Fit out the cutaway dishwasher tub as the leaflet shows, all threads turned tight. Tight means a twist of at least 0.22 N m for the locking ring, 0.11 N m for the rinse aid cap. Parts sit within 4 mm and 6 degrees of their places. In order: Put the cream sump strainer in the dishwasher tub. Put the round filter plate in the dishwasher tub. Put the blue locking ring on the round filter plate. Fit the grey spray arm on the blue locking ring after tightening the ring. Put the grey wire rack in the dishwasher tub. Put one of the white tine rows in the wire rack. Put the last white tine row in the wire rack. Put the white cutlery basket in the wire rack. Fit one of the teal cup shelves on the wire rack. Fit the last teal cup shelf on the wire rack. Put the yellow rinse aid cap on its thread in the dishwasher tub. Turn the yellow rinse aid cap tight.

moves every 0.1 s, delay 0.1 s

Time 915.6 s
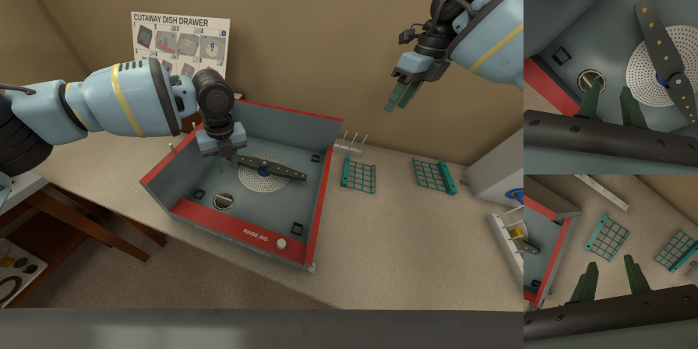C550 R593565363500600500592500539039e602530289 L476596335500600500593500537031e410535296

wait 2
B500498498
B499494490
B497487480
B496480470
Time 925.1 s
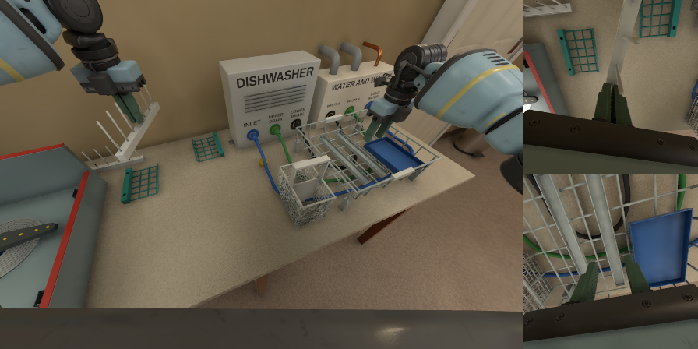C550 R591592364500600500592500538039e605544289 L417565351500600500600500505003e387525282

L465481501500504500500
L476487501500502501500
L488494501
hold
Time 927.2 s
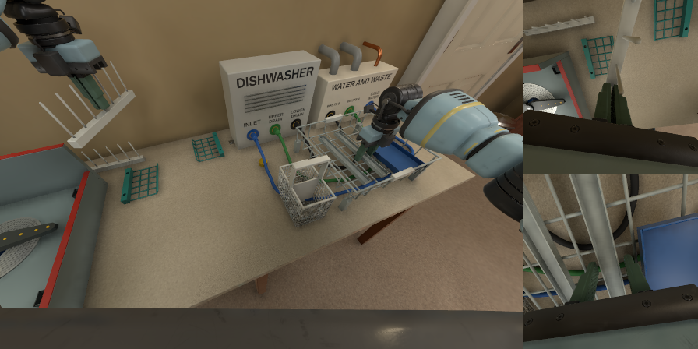C550 R592613363500600501592500538034e607554287 L402557352500600500600500499003e384522279

hold
R500498500
R500487500
R500472500
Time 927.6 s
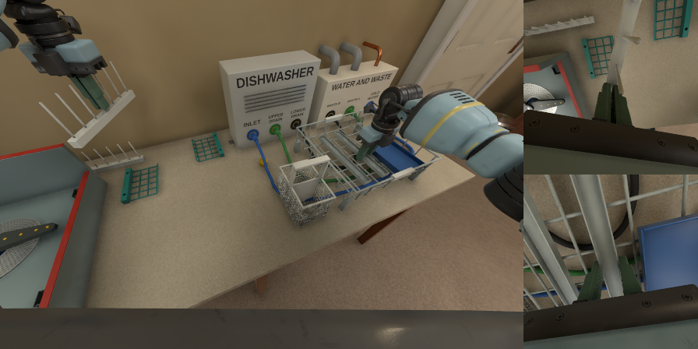C550 R592613363500600501592500538025e607554287 L402557352500600500600500499003e384522279

R498454499501502500500
R497442496500503500500
R496436495500505500500
R494435494501506501500
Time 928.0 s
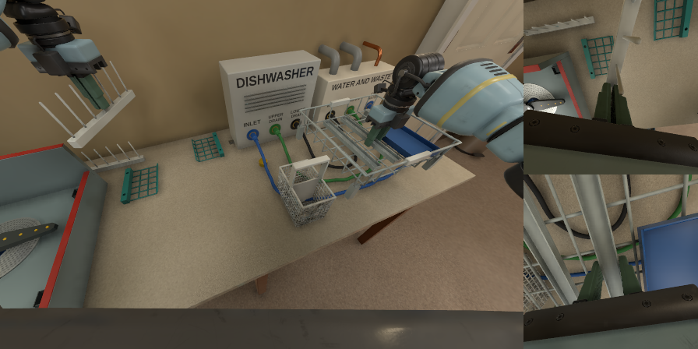C550 R591592362500600500594500535025e608546287 L402557352500600500600500499003e384522279

R493436493501507501500
R493436491500508500500
R488438487500513500500e497465497 Le500500500
R482442481501520500500e502459490
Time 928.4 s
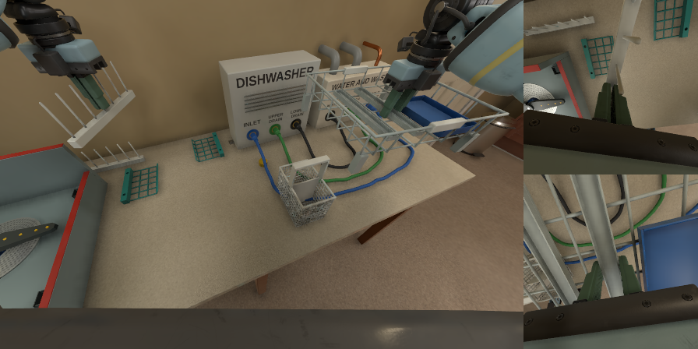C550 R588564358500600500598501522025e607534287 L402557352500600500600500499003e384522279

R476450473501528500500e506458485
R471458467500534500500e506459481
R469465464499536501500e504465483
R468466465499536501500e502473485
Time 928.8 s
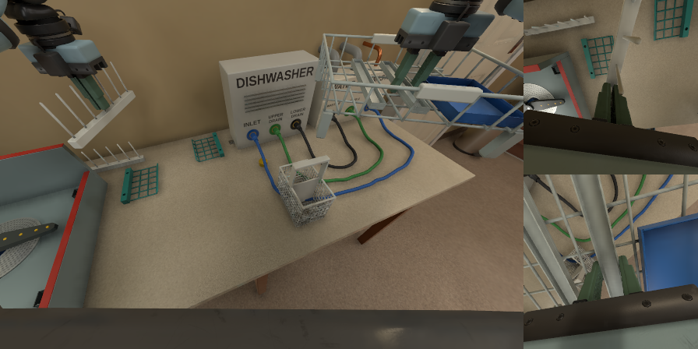C550 R577544346500600501597500475025e608516281 L402557352500600500600500499003e384522279

R470469466500535501500e500478489
R472472469500531500500e497481491
R478478476499524500500e495485494
R485484484499516501500
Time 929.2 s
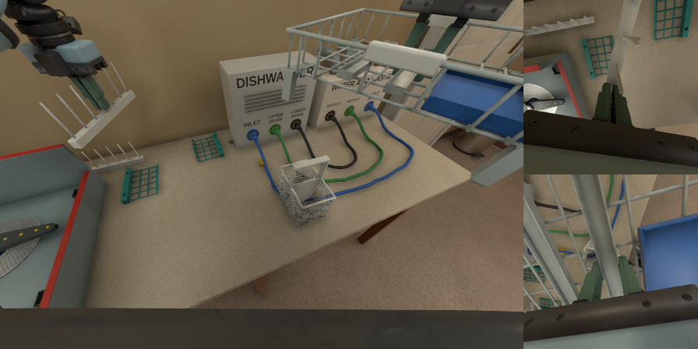C550 R564532332500600501571500430025e609506276 L402558352500600500600500499003e384522279

R492492492500507500500
hold
R500499500500500500500
hold
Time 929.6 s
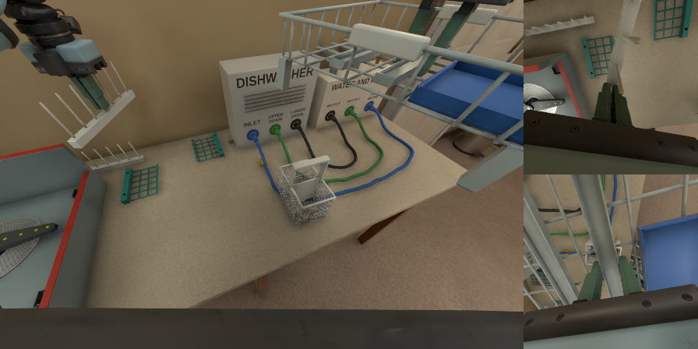C550 R561529329500600501564500423025e608503275 L402557352500600500600500499003e384522279

B500500501
B500503507
B499507518
B498511532
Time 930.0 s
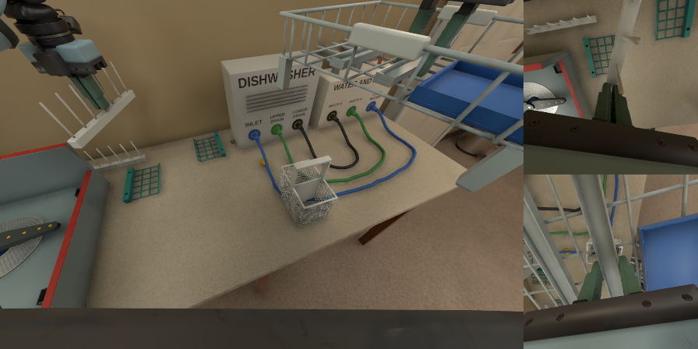C550 R561529329499600501563501422025e608503274 L402557352499600500600501499003e384522280

B497515544
B496519554
B496522562
B495524569
